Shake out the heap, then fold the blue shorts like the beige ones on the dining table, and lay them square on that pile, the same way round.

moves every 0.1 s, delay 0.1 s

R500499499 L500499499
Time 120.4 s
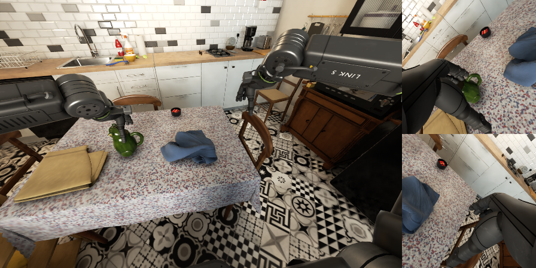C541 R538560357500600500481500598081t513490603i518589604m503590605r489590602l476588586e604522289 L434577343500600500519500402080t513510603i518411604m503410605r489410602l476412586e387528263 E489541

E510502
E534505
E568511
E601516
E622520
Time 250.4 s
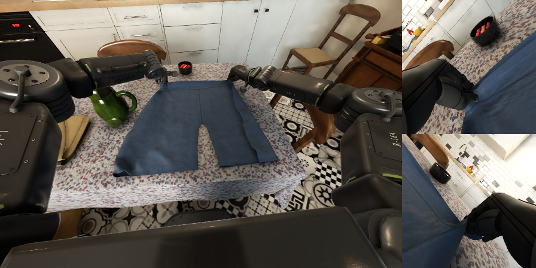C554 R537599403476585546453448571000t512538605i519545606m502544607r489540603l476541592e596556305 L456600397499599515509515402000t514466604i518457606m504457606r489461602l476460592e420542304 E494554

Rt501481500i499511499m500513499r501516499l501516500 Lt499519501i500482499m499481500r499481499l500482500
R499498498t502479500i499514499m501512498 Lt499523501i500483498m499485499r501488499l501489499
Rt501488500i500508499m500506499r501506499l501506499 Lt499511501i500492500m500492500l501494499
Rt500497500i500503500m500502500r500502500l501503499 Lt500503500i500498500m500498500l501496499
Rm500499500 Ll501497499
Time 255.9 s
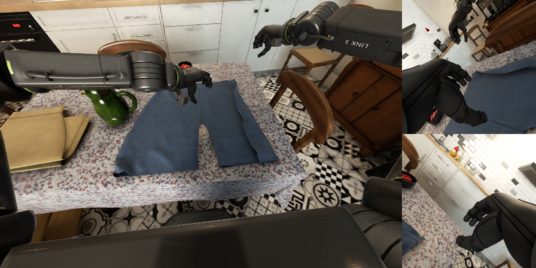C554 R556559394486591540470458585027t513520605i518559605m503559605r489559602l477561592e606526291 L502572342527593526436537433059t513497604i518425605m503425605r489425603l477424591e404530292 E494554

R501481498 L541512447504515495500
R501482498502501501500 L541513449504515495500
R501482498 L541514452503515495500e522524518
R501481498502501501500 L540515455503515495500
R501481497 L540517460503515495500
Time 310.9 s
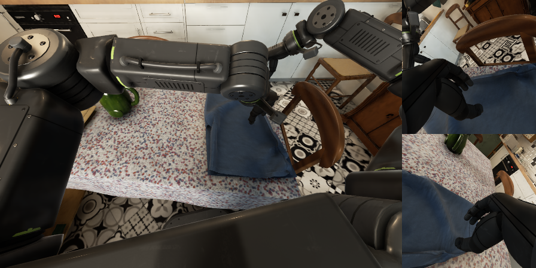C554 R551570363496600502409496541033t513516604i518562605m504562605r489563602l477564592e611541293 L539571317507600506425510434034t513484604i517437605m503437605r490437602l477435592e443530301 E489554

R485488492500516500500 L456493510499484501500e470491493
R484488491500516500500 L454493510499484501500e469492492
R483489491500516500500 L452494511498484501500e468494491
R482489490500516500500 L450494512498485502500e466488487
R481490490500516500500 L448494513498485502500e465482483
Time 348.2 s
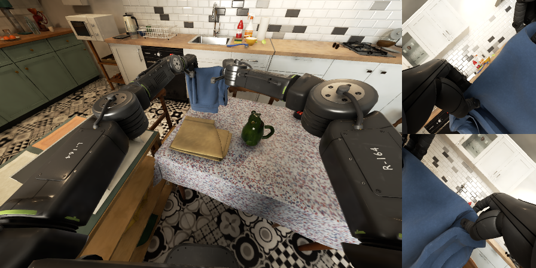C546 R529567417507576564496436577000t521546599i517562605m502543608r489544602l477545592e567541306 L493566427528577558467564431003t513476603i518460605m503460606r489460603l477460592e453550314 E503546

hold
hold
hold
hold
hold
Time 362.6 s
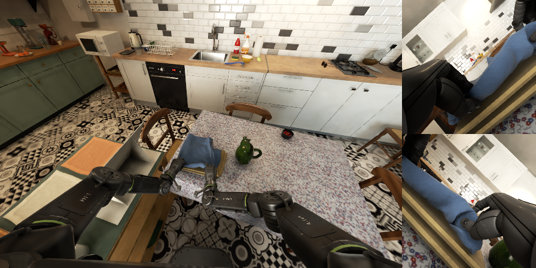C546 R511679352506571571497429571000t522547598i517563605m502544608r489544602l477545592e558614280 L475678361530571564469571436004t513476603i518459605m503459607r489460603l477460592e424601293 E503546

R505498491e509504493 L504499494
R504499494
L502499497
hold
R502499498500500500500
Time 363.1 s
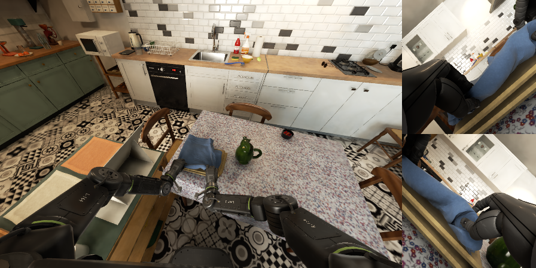C546 R512679349507571570497430571000t522547598i517563605m502544608r489544602l477545592e561615277 L476678360530571564469570436003t513476603i518459605m503459607r489460603l477460592e423601293 E503546

hold
hold
R501499499
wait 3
R502499499 Lt505463481
Rt495513491i500488497m502489492r500503501l500503501e501502497 L501499499t504469486i498516491m501508494r500498500l498496500
R503499499t492493502i500493499m501503496r500509501l499508501 L501498499499501499500t501486497i500496500m500492500r499489500l498490501
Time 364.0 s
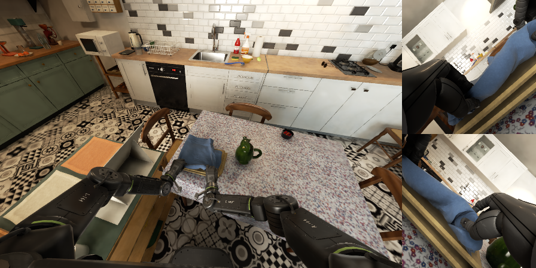C546 R512679349507571570496430571000t522547598i517563605m502544608r489544602l477545592e562615277 L476678360530571564469570436003t513476603i518459605m503459607r489460603l477460592e423601293 E503546

R503498499t491474506i501498501m501514498r501512500l500515500e503504494 Lt500504501i500483501m500482499r500483500l499481501
R503497500t490470506i501499501m501516498r501514500l500514499 L501497499t500509501i500482500m502482499r501485499l501480500
R502497499t491471503m502515498r500510500l501510499 L502497500t500513501i499482498m503484498r501492499
R502497500t494480500m501508499r500506500l501505500 L501496500t500508500i500491499m502493499r501493499
Rt496486500m500502500 L501497500t500502500i500497500l500498499
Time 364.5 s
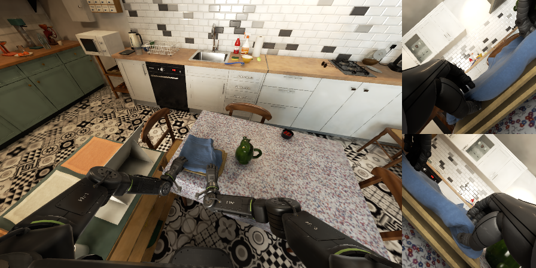C546 R512678349507571570497430571027t513520604i518561606m503560605r490559602l476561592e563616276 L476678360532571563469570436028t513481604i518441605m503440605r489443603l477439593e422601293 E503546

R501498499l500501500 Li500501501m500501501
R501499499
Rt501504500i500497499r500496500l500496500 Li500501500
Rt503514499i500493499m500499500r500495500l500495500 Li500501500
Rt503522497i500490498m500497499l500495500
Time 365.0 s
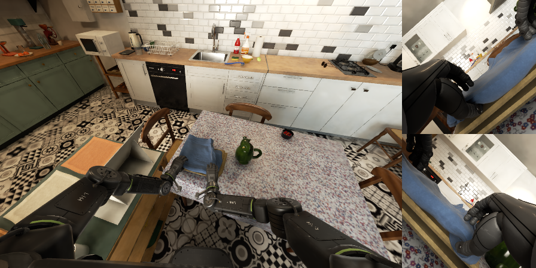C546 R513678349507571570497430571037t510511604i518561605m503562605r490561602l477563592e564616276 L476677360532571563469570436032t513483604i517438605m504438606r489438602l477437592e422600293 E503546

Rt503522495i500490498m500495499r500497500
Rt501512497i500494499r500496500l500496500
Rt500502500i500497500m500497500r500495500l500495500
Rt500497501i500499500
Rt500496501r500496500l500497500
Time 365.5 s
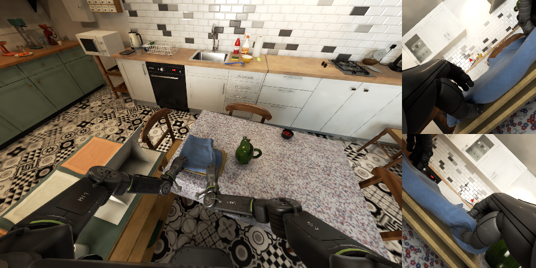C546 R513678349507571570497430571011t513531602i518552604m503557604r490554602l477556592e563616276 L476677360532571563469570436032t513483604i517439605m504438606r489438602l477437592e422600293 E503546

Rt500497501i500499500m500499500r500497500l500497500
Rt500497501
Ri500500501 L501499499
R501500500t500498501m500500501
Rr500499500
Rr500498500l500499500
R501499499m500499500
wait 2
Ri500499500r500499499
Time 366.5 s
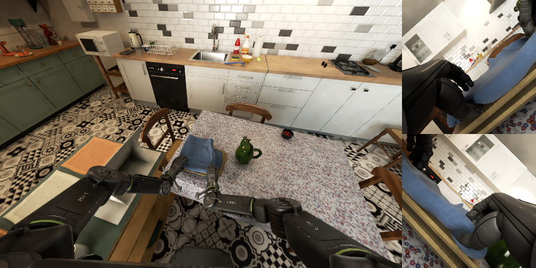C546 R513678350507571570497430571017t513524604i518552605m503555605r490549603l477550592e563616276 L476677360532571563469570436032t513483604i517439605m504438606r489438602l477437592e422600293 E503546

R500499498t500499500i500501500m500501500r500501500l500501500 L500499498t500503500i500496500m499496500r500496500l500496500
R499497495501499501500t499494500i500507500m500506500r500508500l500508501 L500498496
R498496492501497501500t499489500i500514500m500511500r500516500l499513501 L499497494
R497494489501496501500t500489500i500514500m500511500l500515500 L498495491501499501500
R497493487500495500500t500492500r500510500 L497494489
R497493486499494500500r500506500l501508499 L497493486500500501500
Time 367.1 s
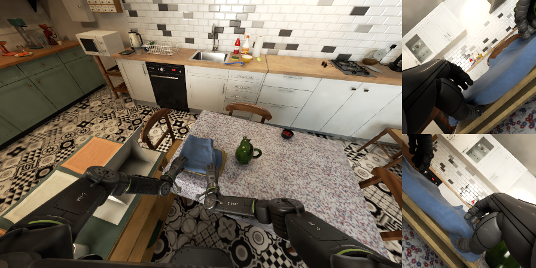C546 R512677347505571571495429571039t513514604i518565605m503566605r490563602l476564593e565616275 L476676358531571563469570436039t513486604i517435605m503435606r489434602l477433592e421600293 E503546

R498494486498493499500 L497494484499500501500
R498494486498492500500 L498494483
R499495486498492500500 L499494483498500501500
R500495487498493500500 L500493485498500501500
R501495489497493499500 L501492488497500501500
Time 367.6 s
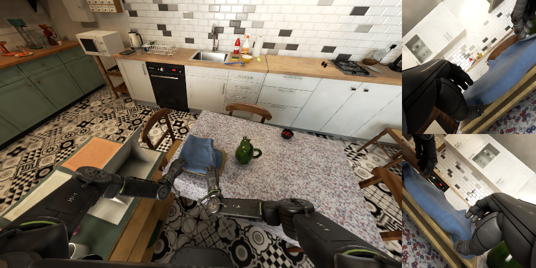C546 R511675342498572569488431572044t512511604i518567605m503568605r489568602l477570592e571615275 L474674353530572562468569435039t513486604i517435605m503434606r489434602l477433592e416598292 E503546

R502494491497494499500 L502492490496500502500
R503492492496495499500 L503492492496500502500
R505491492495495499500 L504491493495500502500e494489505
R506490492494496499500 L504490493495500502500
R508490492494496498500 L504489493495500503500
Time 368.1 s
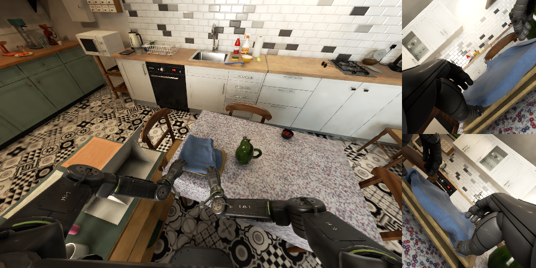C546 R512672339494576565482435574044t512511604i518567605m503568605r489568602l477570592e578612275 L475671349528576558467565431039t513486604i517435605m503434606r489434602l477433592e412595292 E503546

R509489492494496498500 L504489494495500503500
R510487492494496498500e521485504 L505489494495500503500
R511487492494496498500e522483504 L505488494495501502500
R512486492494496498500 L505487495495500502500
R513486492494496498500 L505487495495500502500
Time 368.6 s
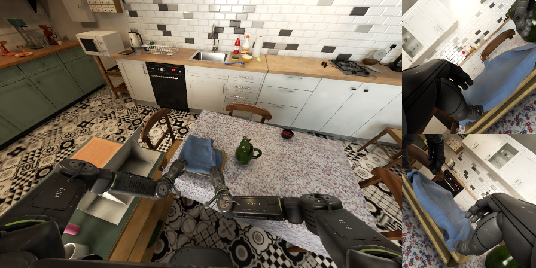C546 R515668336493581558476442578044t512511604i518567605m503568605r489568602l477570592e586607276 L477668347525581553464559427039t513486604i517435605m503434606r489434602l477433592e409591293 E503546

R514486493494496499500 L506487496495500502500
R513488494495496499500 L506489496496501502500
R510490495496497499500 L505491497497501502500
R507492496 L503493498
hold
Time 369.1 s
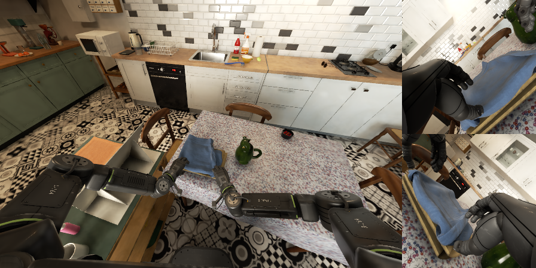C546 R520664333492585552471448581044t512511604i518567605m503568605r489568602l477570592e594602276 L478664346523585548463553424039t513486604i517435605m503434606r489434602l477433592e407587295 E503546

hold
hold
hold
R504497500498499500500 L500496500499501500500
R507494500496499499500 L499491501498502501500
R512489501492498498500 L498485502497503501500
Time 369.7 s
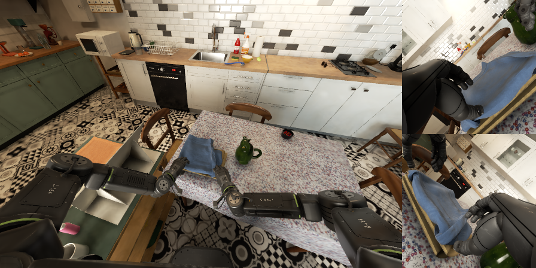C546 R520663333492586551471449581044t512511604i518567605m503568605r489568602l477570592e595600276 L479663346523585547462553424039t513486604i517435605m503434606r489434602l477433592e407586295 E503546

R516485501490497497500 L497479503497505502500
R520481502487496496500 L497474505496506502500
R523478502486495496500e523463507 L496471505496507503500
R525477502485495496500e522459508 L496469506495508503500
R525477502485495496500 L495469506495508503500
